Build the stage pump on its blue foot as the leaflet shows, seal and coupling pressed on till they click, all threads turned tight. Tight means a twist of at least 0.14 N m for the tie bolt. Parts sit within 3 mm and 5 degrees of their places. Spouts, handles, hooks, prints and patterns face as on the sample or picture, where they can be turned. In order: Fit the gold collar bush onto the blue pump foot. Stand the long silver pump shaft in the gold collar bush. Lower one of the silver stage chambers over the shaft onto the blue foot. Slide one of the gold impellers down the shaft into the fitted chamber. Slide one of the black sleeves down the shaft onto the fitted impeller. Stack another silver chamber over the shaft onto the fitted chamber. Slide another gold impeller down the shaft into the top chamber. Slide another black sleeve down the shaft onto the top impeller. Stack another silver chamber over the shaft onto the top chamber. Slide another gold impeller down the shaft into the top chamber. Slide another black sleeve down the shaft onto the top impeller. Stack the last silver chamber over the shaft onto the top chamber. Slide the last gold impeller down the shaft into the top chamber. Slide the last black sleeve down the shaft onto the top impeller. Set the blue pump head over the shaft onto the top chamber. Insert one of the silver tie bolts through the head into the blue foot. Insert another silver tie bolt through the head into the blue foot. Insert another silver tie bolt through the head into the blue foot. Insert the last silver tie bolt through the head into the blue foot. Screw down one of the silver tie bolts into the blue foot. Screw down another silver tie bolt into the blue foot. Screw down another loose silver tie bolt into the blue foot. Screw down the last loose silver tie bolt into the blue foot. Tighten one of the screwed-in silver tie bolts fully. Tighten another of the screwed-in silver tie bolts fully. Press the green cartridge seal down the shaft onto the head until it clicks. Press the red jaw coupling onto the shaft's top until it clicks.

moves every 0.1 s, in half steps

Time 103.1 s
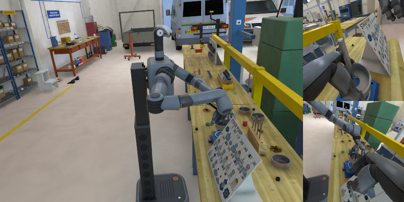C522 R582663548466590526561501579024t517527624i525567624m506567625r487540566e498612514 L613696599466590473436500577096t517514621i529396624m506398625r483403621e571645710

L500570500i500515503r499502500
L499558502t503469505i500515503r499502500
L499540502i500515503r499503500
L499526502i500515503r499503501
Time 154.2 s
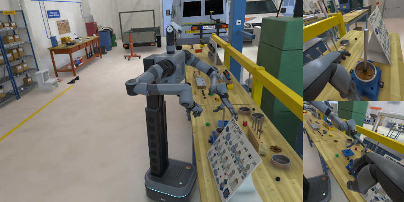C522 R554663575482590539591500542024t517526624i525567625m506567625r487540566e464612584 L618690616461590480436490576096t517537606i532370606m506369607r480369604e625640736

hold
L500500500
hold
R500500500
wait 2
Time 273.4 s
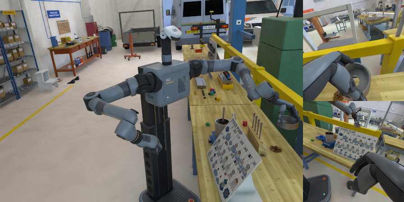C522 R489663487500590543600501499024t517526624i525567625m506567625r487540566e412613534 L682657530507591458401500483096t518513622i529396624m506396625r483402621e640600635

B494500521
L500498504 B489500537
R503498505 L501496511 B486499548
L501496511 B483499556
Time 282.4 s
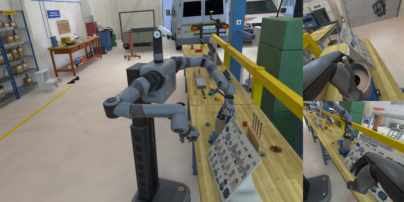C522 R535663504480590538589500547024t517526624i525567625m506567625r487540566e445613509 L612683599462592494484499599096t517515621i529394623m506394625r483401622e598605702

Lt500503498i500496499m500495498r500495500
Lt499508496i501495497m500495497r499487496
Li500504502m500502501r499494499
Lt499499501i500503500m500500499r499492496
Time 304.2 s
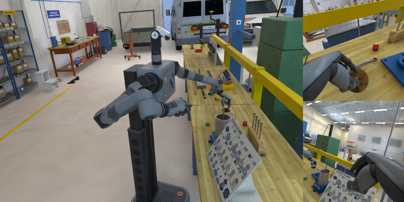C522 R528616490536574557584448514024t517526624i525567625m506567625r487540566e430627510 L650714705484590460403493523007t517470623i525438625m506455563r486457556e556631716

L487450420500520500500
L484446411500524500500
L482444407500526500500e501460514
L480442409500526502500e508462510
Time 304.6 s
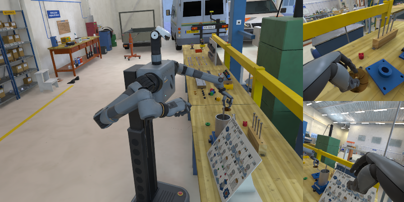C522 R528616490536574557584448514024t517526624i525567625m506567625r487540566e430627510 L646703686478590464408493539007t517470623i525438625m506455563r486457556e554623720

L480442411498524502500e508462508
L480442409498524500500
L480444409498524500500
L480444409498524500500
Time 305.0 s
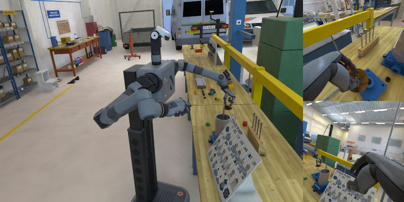C522 R528616490536574557584448514024t517526624i525567625m506567625r487540566e430627510 L642690667471590468417493555007t517470623i525438625m506455563r486457556e556616721

L478444409500526500500
L478442407500526500500
L478442409498524500500e528486489
L478442409498524500500
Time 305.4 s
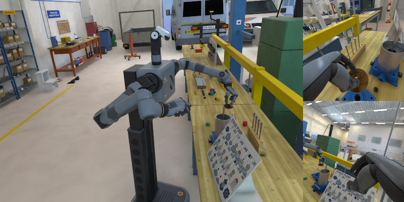C522 R528616490536574557584448514024t517526624i525567625m506567625r487540566e430627510 L637678647466590474429493570007t517470623i525438625m506455563r486457556e561613719

L478444409500524500500
L478444409500524500500
L478442409500524500500
L478442409498524502500
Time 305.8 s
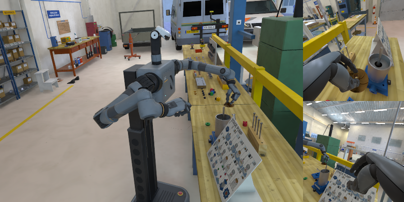C522 R528616490536574557584448514024t517526624i525567625m506567625r487540566e430627510 L632666628462590481442492581007t517470623i525438625m506455563r486457556e569614715

L478444409498524502500
L480448413500524500500
L483460425500520500500
L485474441498516500500
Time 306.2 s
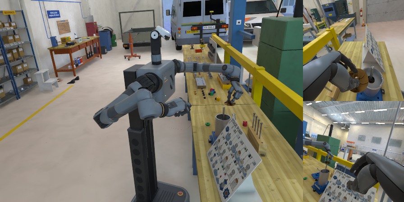C522 R528616490536574557584448514024t517526624i525567625m506567625r487540566e430627510 L628656610458590488457492590007t517470623i525438625m506455563r486457556e580619705

L490490464498510500500
L495500482
L498504494
hold
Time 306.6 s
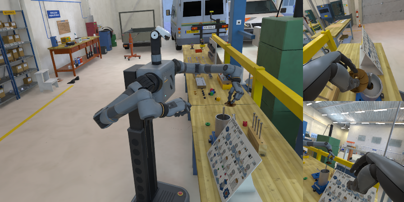C522 R528616490536574557584448514024t517526624i525567625m506567625r487540566e430627510 L626655604458590490461493592007t517470623i525438625m506455563r486457556e583620702

hold
hold
L494498498
L488500497
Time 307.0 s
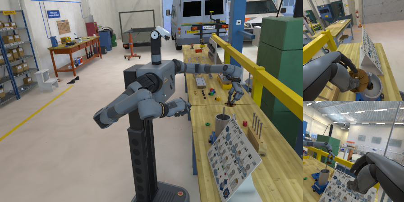C522 R528616490536574557584448514024t517526624i525567625m506567625r487540566e430627510 L626655604458590489461493592007t517470623i525438625m506455563r486457556e583620702

L478500493
L465500487
L461500486
L461500486498500500500
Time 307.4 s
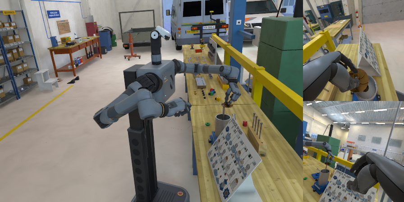C522 R528616490536574557584448514024t517526624i525567625m506567625r487540566e430627510 L619655602458590489461493592007t517470623i525438625m506455563r486457556e581620703

L469502487
L478506491e498498502
L488510497e500498500
L496512500500500502500
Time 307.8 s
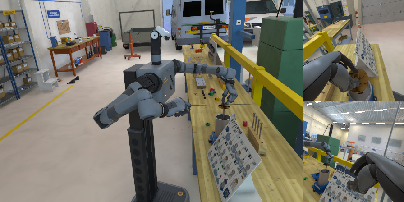C522 R528616490536574557584448514024t517526624i525567625m506567625r487540566e430627510 L614657600458590489461493592007t517470623i525438625m506455563r486457556e580620705

L498510500
L500506500
hold
L500500500
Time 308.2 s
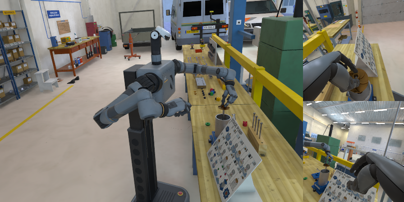C522 R528616490536574557584448514024t517526624i525567625m506567625r487540566e430627510 L614658600457590489461493592007t517470623i525438625m506455563r486457556e580621704

hold
hold
hold
L500510500
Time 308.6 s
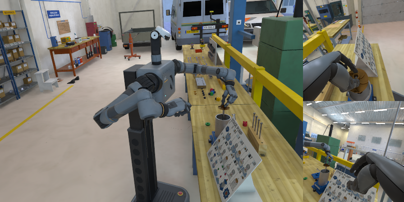C522 R528616490536574557584448514024t517526624i525567625m506567625r487540566e430627510 L614658600457590489461493592007t517470623i525438625m506455563r486457556e580621704

L500524500
L500544502
L500560502
L500570502
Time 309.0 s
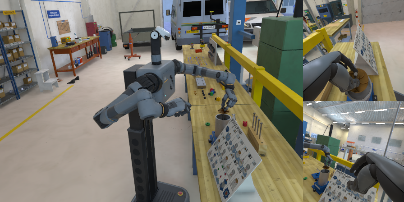C522 R528616490536574557584448514024t517526624i525567625m506567625r487540566e430627510 L614667600457590489461493592007t517470623i525438625m506455563r486457556e579624704

L498570500
L500562500
L500548500
L500532502
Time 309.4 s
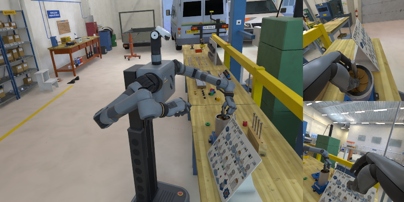C522 R528616490536574557584448514024t517526624i525567625m506567625r487540566e430627510 L614680600457590489461493592007t517470623i525438625m506455563r486457556e578630702

L498520502
L500512502
L500508500
hold
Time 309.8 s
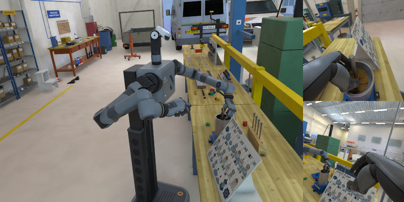C522 R528616490536574557584448514024t517526624i525567625m506567625r487540566e430627510 L614684600457590489461493592007t517470623i525438625m506455563r486457556e577631702

hold
Lt502494499i499507498
Lt501498499i500502499
Lt500501500i500499500
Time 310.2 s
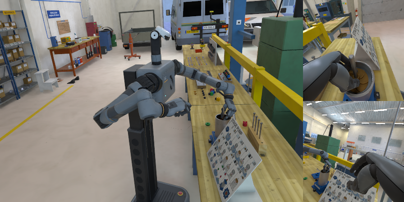C522 R528616490536574557584448514024t517526624i525567625m506567625r487540566e430627510 L614684600457590489461493592008t517471624i525438625m506455563r486457556e577631702

Lt500501500i500499500
Lt500502500i500498500
Lt500502500i500498500
Lt500505500i500494500m500500502r500501502
Lt500503500i500496500m500501506r500503504
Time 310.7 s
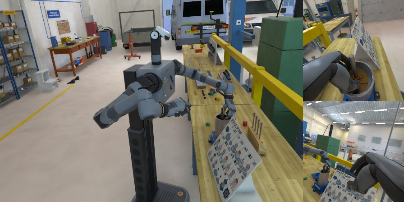C522 R528616490536574557584448514024t517526624i525567625m506567625r487540566e430627510 L614684600457590489461493592014t517475624i525433625m506455564r487458557e577631702

Lm500500506r500501507
Lm500500506r500501507
Lm500500506r500500510
L500498500r500500509
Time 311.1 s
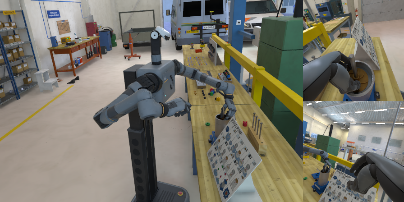C522 R528616490536574557584448514024t517526624i525567625m506567625r487540566e430627510 L614684600457590489461493592015t517476624i525431625m506456572r487460566e577631702

L500492500m500501504r500499508
L500478500r500499504
L502464502m500500501r500500498
L514450507r500501496
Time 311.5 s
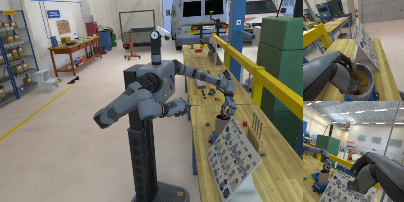C522 R528616490536574557584448514024t517526624i525567625m506567625r487540566e430627510 L615678600457590489461493592015t517476624i525431625m506456575r487459570e577629703

L529440513r500501496
L547438520
L559442526r500500499
L551458522
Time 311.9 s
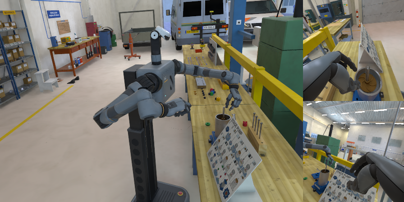C522 R528616490536574557584448514024t517526624i525567625m506567625r487540566e430627510 L625666605457590489461493592015t517476624i525431625m506456575r487460567e580625702

L533474515e512484495
L514486507
hold
L500500500
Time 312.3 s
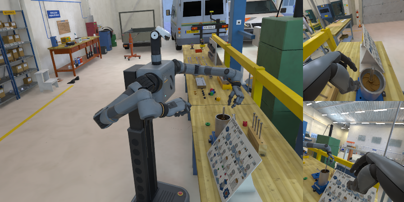C522 R528616490536574557584448514024t517526624i525567625m506567625r487540566e430627510 L628663606457590489461493592015t517476624i525431625m506456575r487460567e582622702

hold
hold
Rt500496501i501505501m500496498
Rt499484502i501518502m500484486
Rt500471501i503530501m500479470
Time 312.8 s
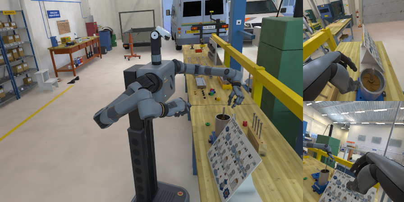C522 R528616490536574557584448514029t517522625i526573626m506561621r487540566e430627510 L628663606457590489461493592015t517476624i525431625m506456575r487460567e582622702

Rt500466498i503531498m500482459
Rt500475496i502521496m500492466
Rm500497483
Rm500499494
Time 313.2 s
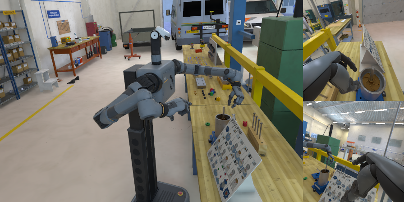C522 R528616490536574557584448514066t517489622i529602625m506544578r487540566e430627510 L628663606457590489461493592015t517476624i525431625m506456575r487460567e582623702

Rm500500497
Rm500501497
L498500504
L495500512
L489498528500502498500
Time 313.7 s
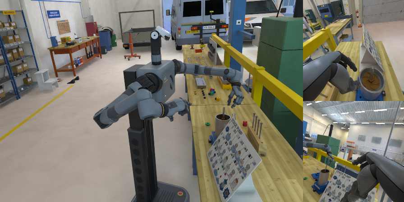C522 R528616490536574557584448514068t516488622i529601625m506544575r487540566e430627510 L628663607457590489461493592015t517476624i525431625m506456575r487460567e581622703

L482498551498504498500
L475498569498504498500
L468498583498504500500
L466500590498504500500
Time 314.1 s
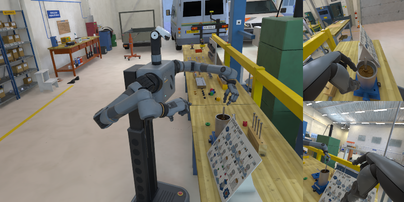C522 R528616490536574557584448514068t516488622i529601625m506544575r487540566e430627510 L623663621458590489463495593015t517476624i525431625m506456575r487460567e572616712

L466500592498506500500
L466498590498506498500
L466498590498506498500
L466500592498506500500
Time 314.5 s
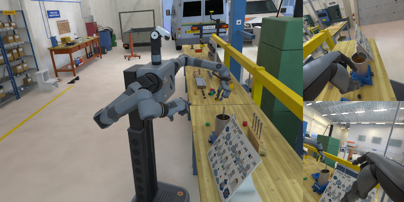C522 R528616490536574557584448514068t516488622i529601625m506544575r487540566e430627510 L615663640460591489467497594015t517476624i525431625m506456575r487460567e559605721

L466500594498504500500
L468498589498504500500
L469498579498504500500
L477500563500504500500
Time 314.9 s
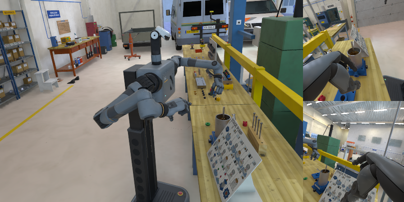C522 R528615490536574557584448514068t516488622i529601625m506544575r487540566e430627510 L608662658460591488470500595015t517476624i525431625m506456575r487460567e544609726

L486502543
L493500524500502502500
L496500510
hold
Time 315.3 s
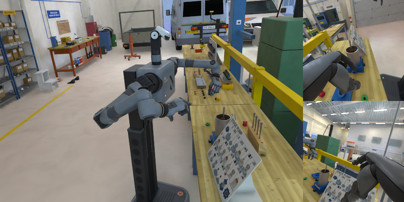C522 R528616490536574557584448514068t516488622i529601625m506544575r487540566e430627510 L606662665460591488471500596015t517476624i525431625m506456575r487460567e539611727

hold
hold
B500500502
B498500507
B496500516
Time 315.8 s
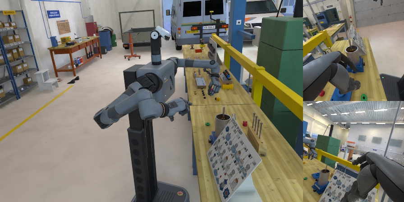C522 R529616490535574557584448515068t516488622i529601625m506544575r487540566e430627510 L605663666459591488470499595015t517476624i525431625m506456575r487460567e539611727

B493500526
L498500504 B491500536
R500498504 B489500545
B487499552
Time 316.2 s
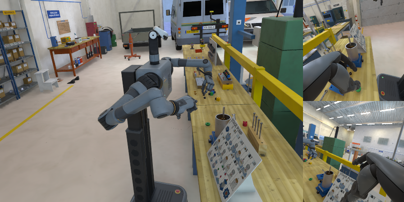C522 R539616497529574561582448524068t516488622i529601625m506544575r487540566e437627506 L594663680461591484460499592015t517476624i525431625m506456575r487460567e524611732

B485499559
L498500502 B483499565
B481499570
B480499575
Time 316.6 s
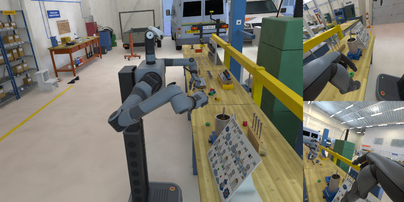C522 R553616511516574565576448540068t516488622i529601625m506544575r487540566e451627500 L571663701465591476443499582015t517476624i525431625m506456575r487460567e493611739

B480498579
R500500500 B479498582
B478498584
B478498583
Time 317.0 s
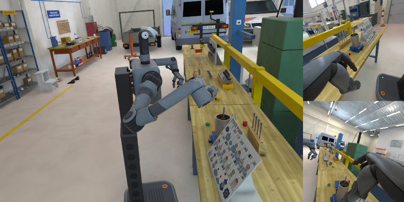C522 R567616532500574567564448557068t516488622i529601625m506544575r487540566e470627496 L538663721472591468424499565015t517476624i525431625m506456575r487460567e454611738

B479498582
B480498579
B480498577
B481498573
